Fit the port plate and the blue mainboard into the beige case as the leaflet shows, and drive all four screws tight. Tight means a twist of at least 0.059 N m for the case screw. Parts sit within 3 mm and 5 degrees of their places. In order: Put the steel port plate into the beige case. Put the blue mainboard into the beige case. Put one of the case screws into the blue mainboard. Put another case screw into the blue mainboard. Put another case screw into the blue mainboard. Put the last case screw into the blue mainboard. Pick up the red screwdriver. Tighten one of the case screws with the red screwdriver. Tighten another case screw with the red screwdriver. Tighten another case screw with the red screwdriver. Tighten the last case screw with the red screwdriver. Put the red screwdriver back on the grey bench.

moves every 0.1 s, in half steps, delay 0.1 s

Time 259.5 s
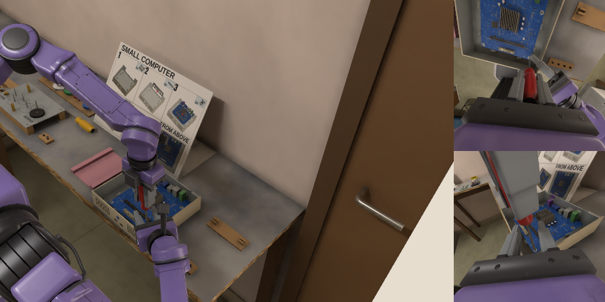C540 R464722445460531586591500542036e493676319 L465707441500600500581501442024e394627478

L493500507
L493502509
L495504506
L500506500
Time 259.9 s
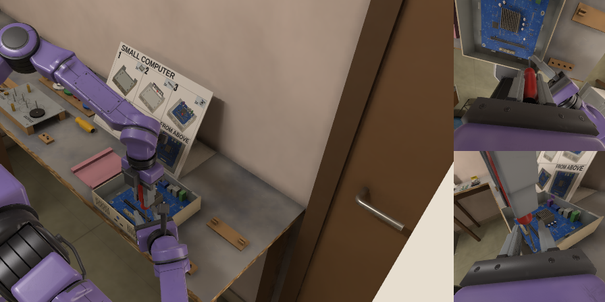C540 R464722445460531586591500542036e493676319 L464707442500600500581500442024e393627479

L502506496
hold
hold
hold
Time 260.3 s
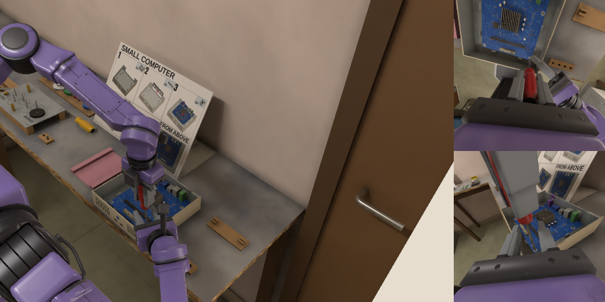C540 R464722445460531586591500542036e493676319 L465707442499600501581501442024e394627478

hold
L502504500
L502500502
L500500500
L498500500
L494500497
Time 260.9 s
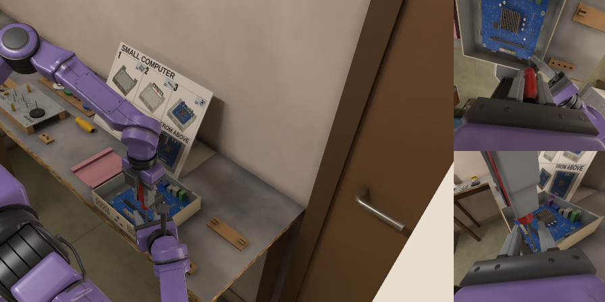C540 R464722445460531586591500542036e493676319 L465707442499600500581501442024e394627478

L494500495
L498500498
L504500500
L508500505
